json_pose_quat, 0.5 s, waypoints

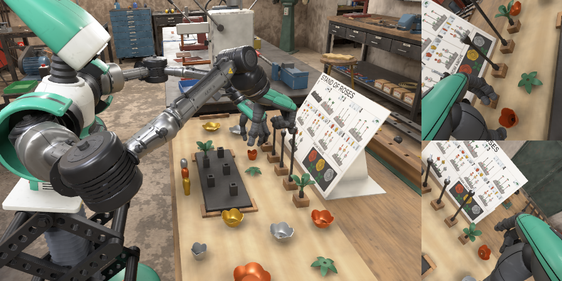R 577 -205 258, 1 0 -100, 94 35 1, 72, tips 15 -12 123, 15 106 124, 6 44 75, -10 40 66, -22 39 59. L 610 123 88, 1 0 -100, -70 72 -1, 46, tips 15 -17 124, 24 -77 125, 6 -77 125, -10 -40 66, -22 -39 60. Base. Camera 360 -895 598, 9 89 -44, 99 -12 -4
{"right": {"position": [0.577, -0.205, 0.258], "rotation": [0.001, 0.571, 0.821, 0.004], "gripper": 0.072, "thumb": [0.015, -0.012, 0.123], "index": [0.015, 0.106, 0.124], "middle": [0.006, 0.044, 0.075], "ring": [-0.010, 0.040, 0.066], "little": [-0.022, 0.039, 0.059]}, "left": {"position": [0.610, 0.123, 0.088], "rotation": [0.003, -0.376, 0.927, -0.002], "gripper": 0.046, "thumb": [0.015, -0.017, 0.124], "index": [0.024, -0.077, 0.125], "middle": [0.006, -0.077, 0.125], "ring": [-0.010, -0.040, 0.066], "little": [-0.022, -0.039, 0.060]}, "base": [0.000, 0.000, 0.000]}

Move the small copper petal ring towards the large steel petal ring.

{"right": {"index": [0.016, 0.106, 0.124], "middle": [0.006, 0.043, 0.074], "little": [-0.021, 0.039, 0.059]}, "left": {"position": [0.610, 0.123, 0.043], "rotation": [0.002, -0.344, 0.939, -0.001], "thumb": [0.015, -0.016, 0.124], "little": [-0.021, -0.039, 0.059]}}
